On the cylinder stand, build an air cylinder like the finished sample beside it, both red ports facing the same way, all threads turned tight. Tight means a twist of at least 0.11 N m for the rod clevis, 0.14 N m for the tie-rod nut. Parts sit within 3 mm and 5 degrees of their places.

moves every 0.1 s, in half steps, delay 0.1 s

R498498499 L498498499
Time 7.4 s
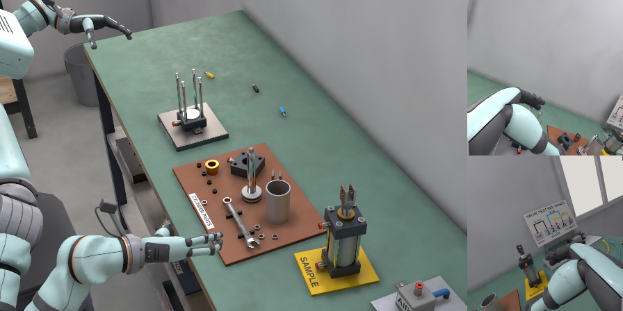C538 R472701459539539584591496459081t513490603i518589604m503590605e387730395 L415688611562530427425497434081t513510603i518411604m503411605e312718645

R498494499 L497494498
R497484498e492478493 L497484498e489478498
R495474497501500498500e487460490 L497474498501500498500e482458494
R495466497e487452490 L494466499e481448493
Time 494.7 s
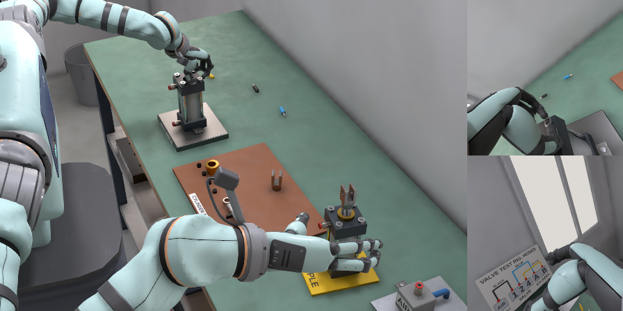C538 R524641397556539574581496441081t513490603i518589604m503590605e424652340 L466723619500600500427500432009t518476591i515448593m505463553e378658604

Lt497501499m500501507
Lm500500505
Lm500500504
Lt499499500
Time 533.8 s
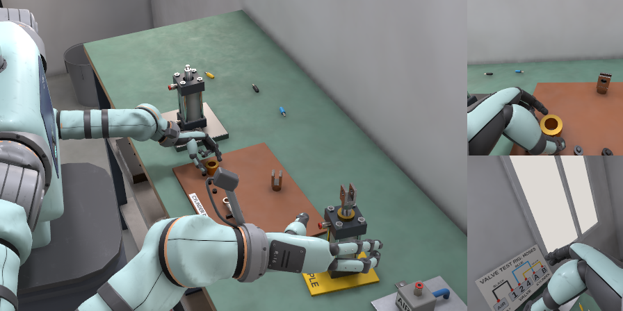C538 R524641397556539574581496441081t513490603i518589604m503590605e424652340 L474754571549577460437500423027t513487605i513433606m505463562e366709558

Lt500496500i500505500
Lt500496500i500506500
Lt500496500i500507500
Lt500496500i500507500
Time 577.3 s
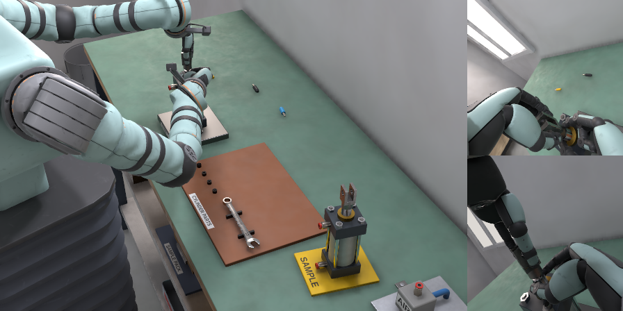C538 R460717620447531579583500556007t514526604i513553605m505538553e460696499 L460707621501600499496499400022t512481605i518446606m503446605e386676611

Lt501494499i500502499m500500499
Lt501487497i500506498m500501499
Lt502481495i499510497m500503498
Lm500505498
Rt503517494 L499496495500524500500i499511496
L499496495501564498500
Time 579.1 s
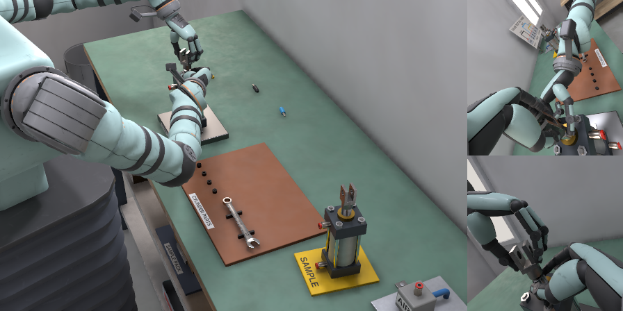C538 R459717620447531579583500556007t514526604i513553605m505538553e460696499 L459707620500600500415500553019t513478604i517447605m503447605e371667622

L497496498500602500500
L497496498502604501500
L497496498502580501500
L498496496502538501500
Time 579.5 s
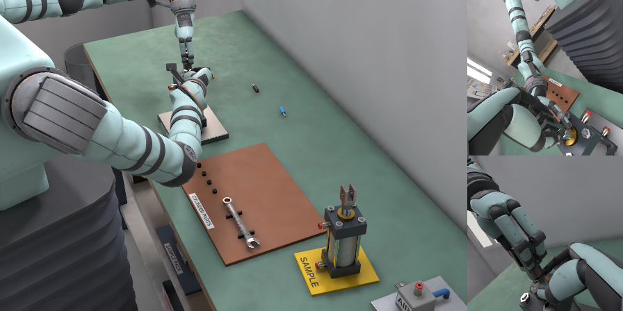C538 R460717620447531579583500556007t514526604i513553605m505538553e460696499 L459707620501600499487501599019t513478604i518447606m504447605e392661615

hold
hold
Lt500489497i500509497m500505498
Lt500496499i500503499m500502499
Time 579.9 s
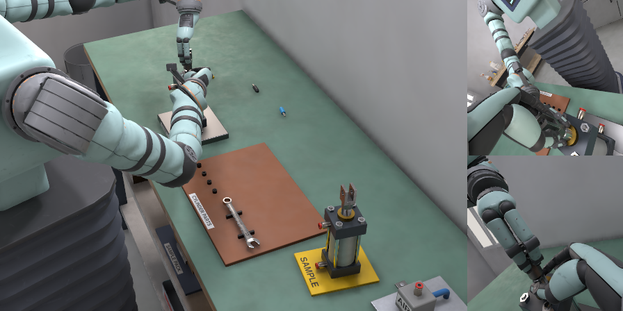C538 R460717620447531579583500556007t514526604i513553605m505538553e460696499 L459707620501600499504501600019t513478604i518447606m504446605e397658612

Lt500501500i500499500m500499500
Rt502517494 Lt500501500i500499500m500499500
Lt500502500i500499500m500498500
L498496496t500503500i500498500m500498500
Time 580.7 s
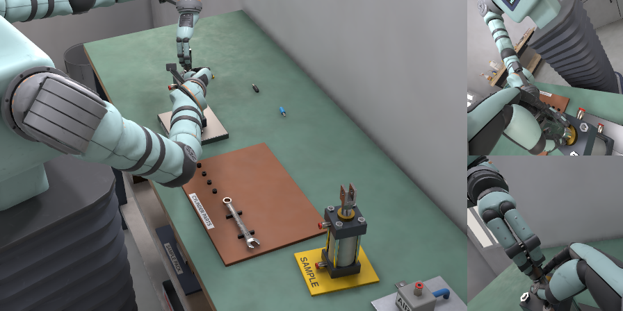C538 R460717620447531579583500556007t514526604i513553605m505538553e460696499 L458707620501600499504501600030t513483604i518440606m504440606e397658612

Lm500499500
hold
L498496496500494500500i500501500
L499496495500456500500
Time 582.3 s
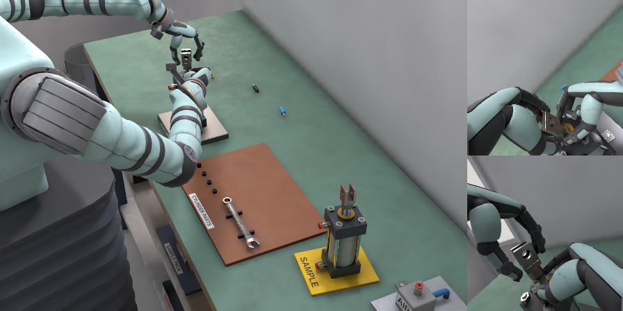C538 R459717620447531579583500556007t513526604i513553605m505538553e461696499 L460707620500600499411500454040t513487604i518434606m504434605e366667623

L500496500500398500500
L498496499501398503500
L498496499501404503500
L499496497502442501500
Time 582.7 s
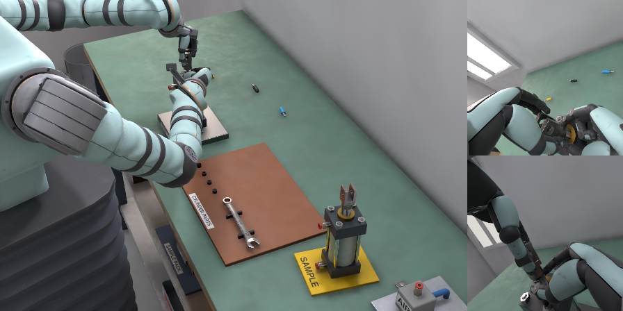C538 R460717620447531579583500556007t513526604i513553605m505538553e461696499 L460707621502600499479499402040t513487604i518434606m504434605e380672617

L499496497502480501500
hold
hold
hold
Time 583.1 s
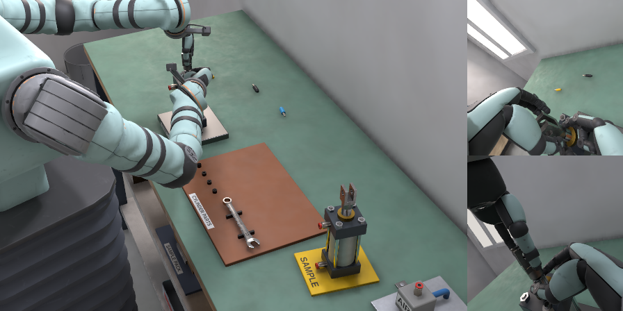C538 R460717620447531579583500556007t513526604i513553605m505538553e461696499 L460707621502600500496500400040t513487604i518434606m504434605e386673614

hold
L500496496t500495501i500506500m500505500
hold
Li500506500m500505500
Rt501517494 Lt500495500i500506500m500505500
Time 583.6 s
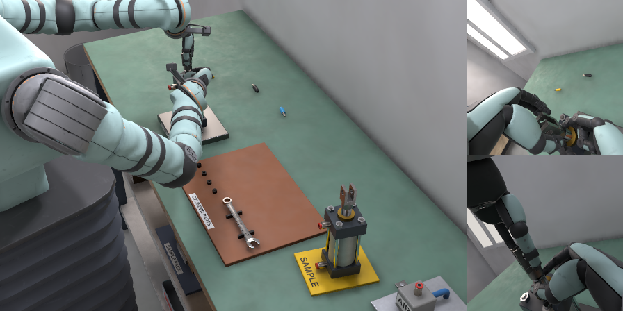C538 R460717620447531579583500556007t513526604i513553605m505538553e461696499 L460707621501600500496500400033t513484605i518438606m504438605e386673614

Lt500494500i500506500m500505500
Lt500494500i500506500m500505500
Lt500499500i500506500m500505500
Lt500500499i500502500m500505500
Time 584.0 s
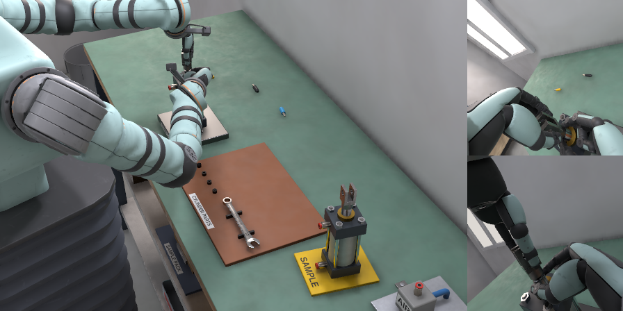C538 R460717620447531579583500556007t513526604i513553605m505538553e461696499 L460707621501600500496500400024t513480605i518444606m504443605e386673614

Lm500505500
Lm500505500
Lt500493499i500505499m500501499
Lt501486497i500509497m500502498
Lt501481495i499512496m500504497
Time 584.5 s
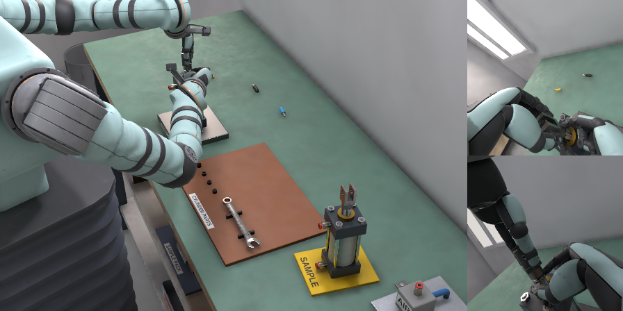C538 R460717620447531579583500556007t513526604i513553605m505538553e461696499 L460707621501600500496500400022t513482605i518447606m504448606e386673614

Lt501481495i499512496m500505498
L499496495500524500500
L499496495500566500500
L499498495500592500500
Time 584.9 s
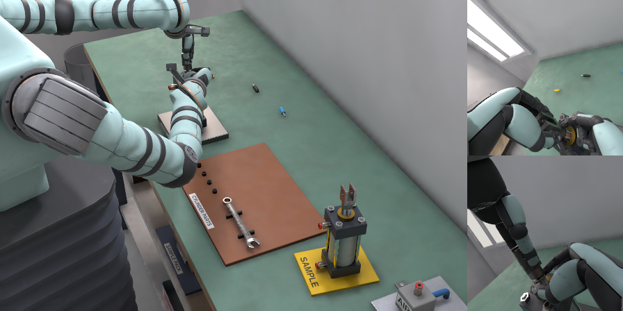C538 R460717620447531579583500556007t513526604i513553605m505538553e461696499 L460707621501600500489500401019t513479604i517447606m503448605e384673614

L496498495501602498500e428480536
L496496495501604498500
L499498495501602498500
L499498495501602498500
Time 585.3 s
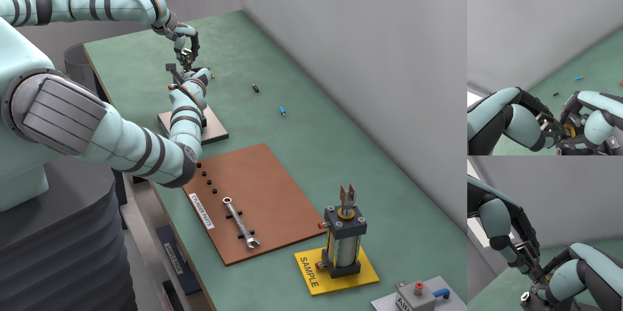C538 R459717620447531579583500556007t513526604i513553605m505538553e461696499 L460707620501600499424500435019t513479605i518447606m503447605e369669622

L496496495500604500500
L497498498500602500500
L497498498501602498500
L497496498501602498500
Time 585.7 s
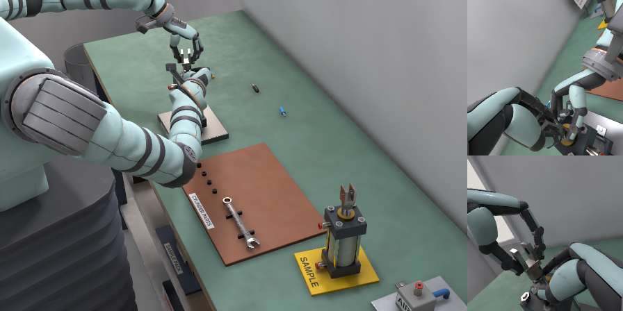C538 R459717620447531579583500556007t513526604i513553605m505538553e461696499 L459707620500600500400500507019t513479604i518447606m503447605e363665625

L496496500500602500500
L497498498500602500500
L497498498500604500500
L497496498500604500500
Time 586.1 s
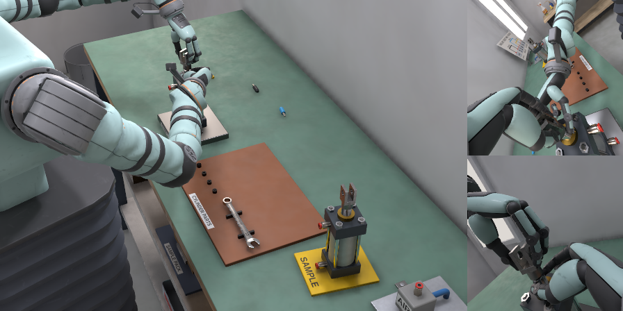C538 R459717620447531579583500556007t513526604i513553605m505538553e461696499 L459707620501600500427500569019t513478604i518447606m503447605e375664622

L498496499502602501500
L498496499503580499500
L497496498502538501500t500484495i499514495m500507497
hold
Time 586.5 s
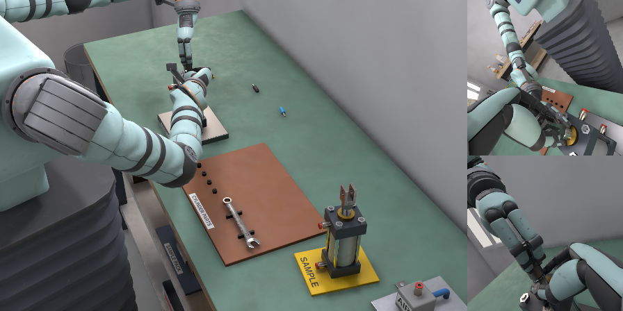C538 R460717620447531579583500556007t513526604i513553605m505538553e461696499 L459707620501600499495501600019t513478604i518447606m503447605e396659614

hold
hold
Lt500492498i500507498m500503499
Lt501500500i501500500m501500500
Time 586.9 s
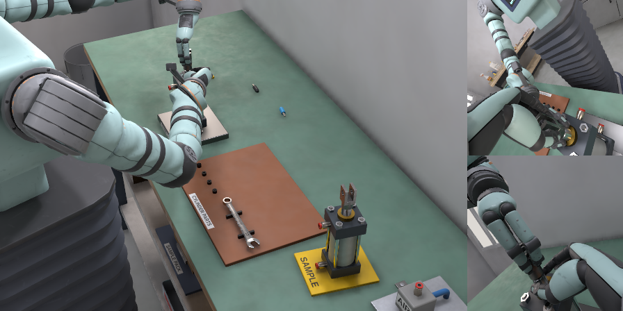C538 R459717620447531579583500556007t513527604i513553605m505538553e461696499 L458707620501600499504501600019t513478604i517447606m503447605e397658613

Lt500501500i500499500m500499500
Lt500502500i500499500m500499500
Lt500502500i499499500m500498500
Lt500503500i500498500m500498500
Lt500508500i500490499m500490499
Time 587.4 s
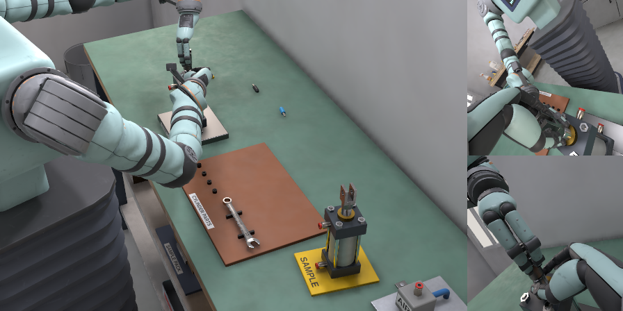C538 R460717620447531579583500556007t513526604i513553605m505538553e461696499 L458707620501600499504501600023t513480604i517444606m503444606e397658613

Li501488498m500490499
Lt500505500i501492499
Li501498500m500497500
hold
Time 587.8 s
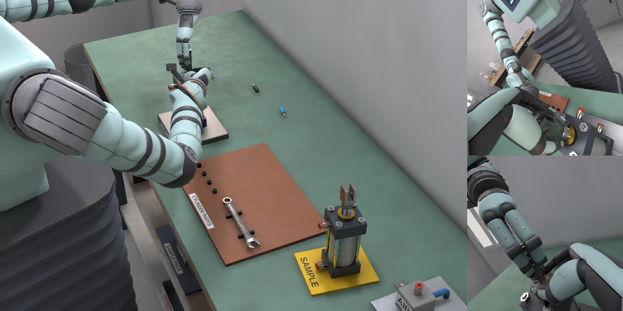C538 R460717620447531579583500556007t513526604i513553605m505538553e461696499 L458707620501600499504500600040t513487604i517433605m503435605e397658613

hold
L499496495500476500500
L501496494500436500500
L499498495500408500500
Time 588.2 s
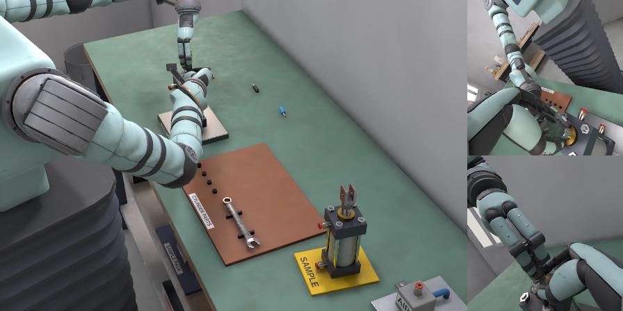C538 R460717620447531579583500556007t513526604i513553605m505538553e461696499 L459707620501600500497500600041t513488604i518434605m503434605e395659614

L498496496498398499500
L499496497498396499500
L502496497498398499500
L503498495498398499500
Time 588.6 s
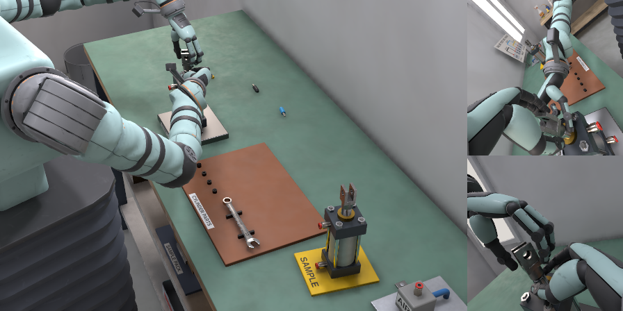C538 R459717620447531579583500556006t513527604i513553605m505538553e461696499 L459707620500600500423500564041t513488604i518434605m503434605e374665622

L503498495498398499500
L502496497499398497500e472498504
L502496497498398499500
L501496498498398499500
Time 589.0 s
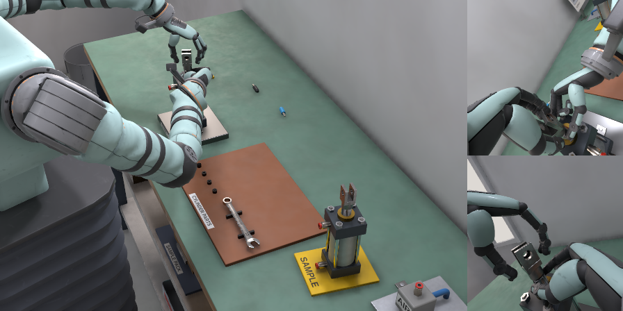C538 R460717620447531579583500556007t513526604i513553605m505538553e461696499 L459707620500600499400500491041t513488604i518434605m503434605e363664625

L503496499500398500500
L503496499502398501500
L503496499502398501500
L500498500499396502500
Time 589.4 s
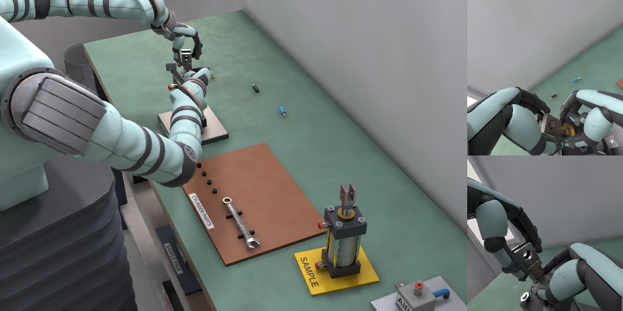C538 R459717620447531579583500556007t513527604i513553605m505538553e461696499 L460707620501600499436500424041t513488604i518434605m503434605e370666623

L498498499499396502500
L498496499502422504500
L499494497502466504500
hold
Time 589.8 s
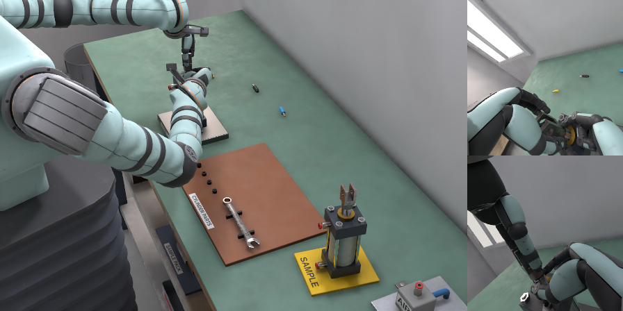C538 R460717620447531579583500556007t513526604i513553605m505538553e460696499 L460707621501600499494499400041t513488604i518434605m503434605e385669616

L497496498502498501500
hold
hold
Lt500494500i500505500m500505500
hold
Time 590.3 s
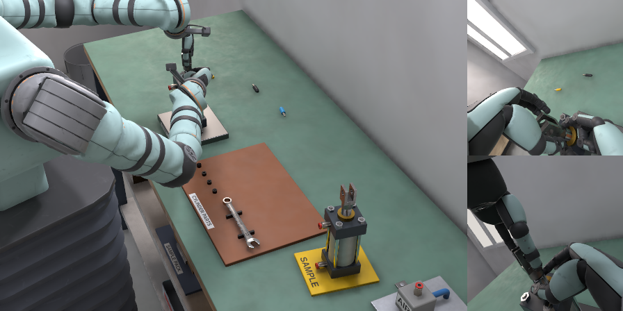C538 R459717620447531579583500556007t513527604i513553605m505538553e461696499 L460707621501600500496500400041t513488604i518434605m503434605e386669615

Li500505500m500505500
Lt500496500i500505500m500505500
Lt500496500i500505500m500505500
Lt500496500i500506500m500505500
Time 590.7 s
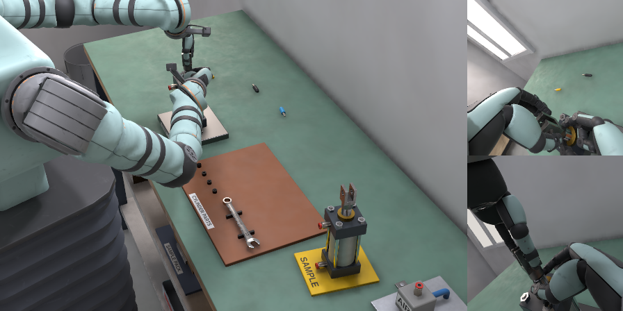C538 R460717620447531579583500556007t513526604i513553605m505538553e461696499 L460707621501600500496500400030t513482604i518439605m503439605e386669615

Lt500501500i500506500m500505500
Li500506500m500505500
Li500501500m500505500
Lm500505500
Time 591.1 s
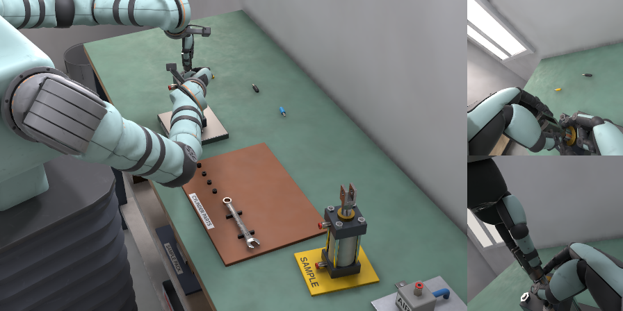C538 R460717620447531579583500556007t513526604i513553605m505538553e461696499 L460707621501600500496500400023t513482605i518446606m503446605e386669615

Lt500499500i500502499m500501500
Lt500492499i499507499m500502499
Lt501486497i499510497m500503498
Lt501482495i499512496m501505497
L499498495500524500500
L499498495500564500500i500513496m500506498
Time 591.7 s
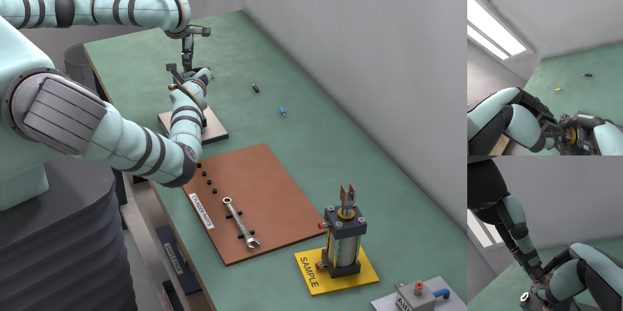C538 R460717620447531579583500556007t513526604i513553605m505538553e461696499 L460707621501600500496500400019t513480604i518448605m503448605e386669615

L499498495500592500500t501484496
L497498494501602498500
L497498494501604498500
L499498495500604500500
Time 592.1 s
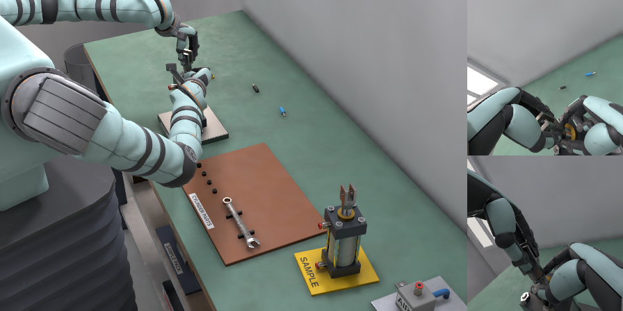C538 R459717620447531579583500556007t513526604i513553605m505538553e461696499 L460707620501600500439500421019t513479604i519448606m503448605e373668621

L499498495500602500500
L496498495500602500500
L495498497498602499500
L497498498499602497500
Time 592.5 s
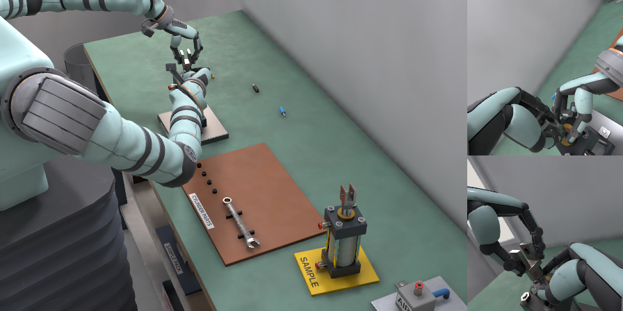C538 R459717620447531579583500556007t513526604i513552605m505538553e460696499 L460707620500600500401500488019t513479604i519448606m503448605e363664625

L497498498501602498500
L497498498500602500500
L497498498500602500500
L497498498500602500500
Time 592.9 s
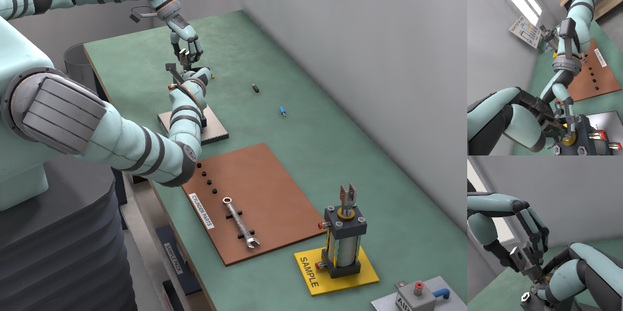C538 R459717620447531579583500556007t513526604i513553605m505538553e460696499 L459707620501600500421501561019t513479604i519448606m503448605e371664623

L496498500500604500500
L496498500503604499500
L496496500503578499500
L497496498502536501500i498514495
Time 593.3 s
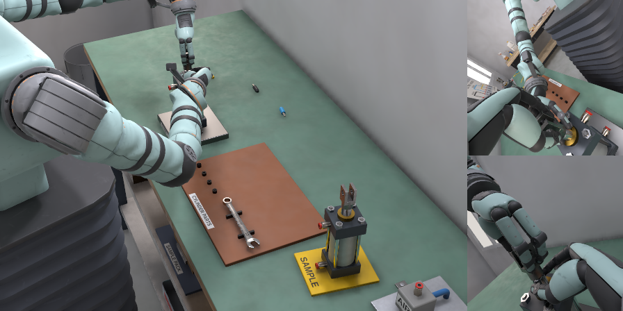C538 R460717620447531579583500556007t513526604i513553605m505538553e460696499 L459708620502600499488501599019t513479604i519448606m503448605e392660616

hold
L496496500502502501500
hold
hold
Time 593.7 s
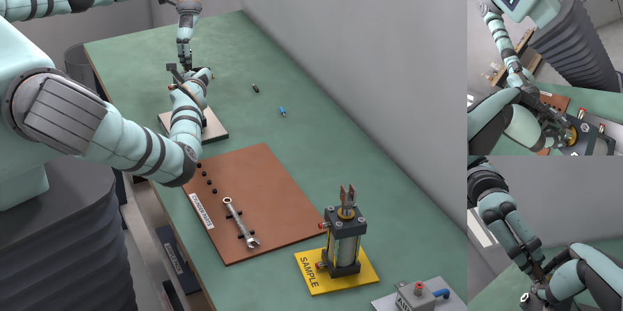C538 R460717620447531579583500556007t513527604i513553605m505538553e460696499 L459708620502600499504501600019t513479604i518447606m503448606e397658613

L499496495500500500500
hold
hold
hold
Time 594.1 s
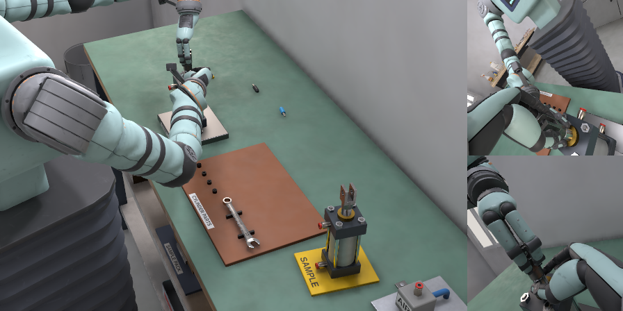C538 R460717620447531579583500556006t513527604i513553605m505538553e460696499 L459708620502600499504501600019t513479604i518447606m503448606e397658613

L498496496
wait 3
Lt500489497i499510496m501505498
Lt500497499i500503499m500501499
Lt500501500i500499500m500499500
Lt500501500i500499500m500499500
Lt500502500i500498500m500498500
Lt500502500i500498500m500498500
Lt500506500i500492500m500492500
Lt500509500i500488499m500489499
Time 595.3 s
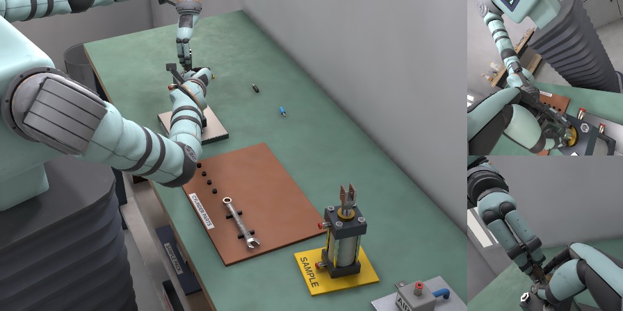C538 R460717620447531579583500556006t513527604i513553605m505538553e460696499 L459707620502600499504501600024t513482604i518444606m503445606e397658613

Lt500506500i500491499
Lt500502500
Lt500499500i500499500
hold
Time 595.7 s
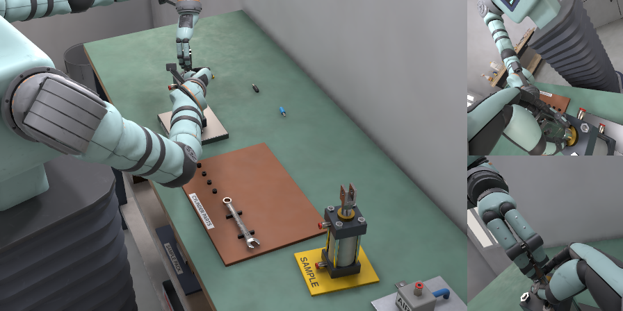C538 R460717620447531579583500556006t513527604i513553605m505538553e460696499 L459707620502600499504501600041t513488604i518434605m503435605e397658613

L499496495500490500500
L500498496501452503500i500501500
L499498497501416503500
L498496499500400500500
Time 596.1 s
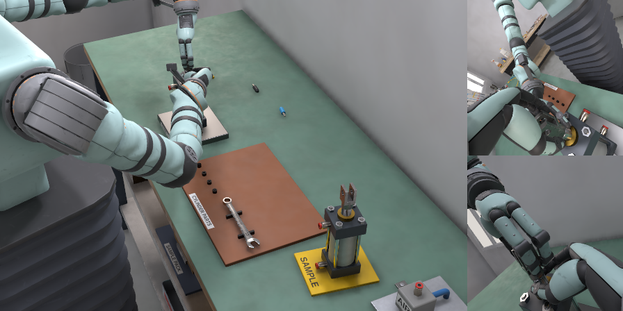C538 R460717620447531579583500556006t513527604i513553605m505538553e460696499 L459708620500600500479500598041t513487604i518434605m503434605e392659616

L497496498498398499500
L500496496498398499500
L503496495498398499500
L503496495499398497500
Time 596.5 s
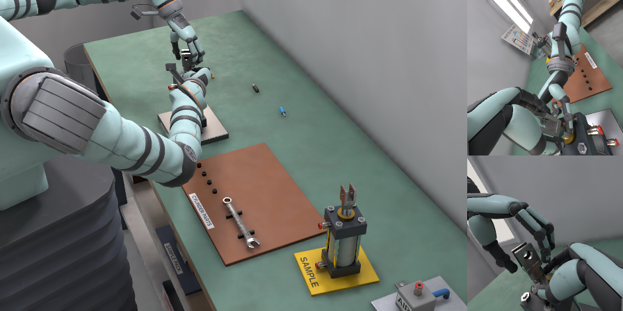C538 R459717620447531579583500556006t513527604i513553605m505538553e461696499 L459708620500600500416500554040t513487604i518434605m503434605e371664623

L502496497499398497500
L502498497498398499500
L502498497498398499500
L503496499500398500500
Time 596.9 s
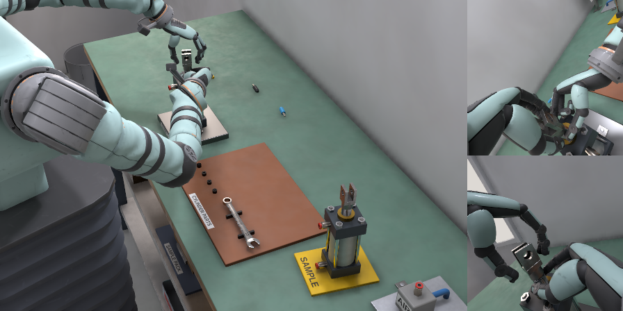C538 R459717620447531579583500556006t513527604i513553605m505538553e461696499 L459708620500600499402500479040t513487604i518434605m503434605e363661626

L504494500500398500500
L503496499500398500500
L500496500499396502500
L500496500501396503500
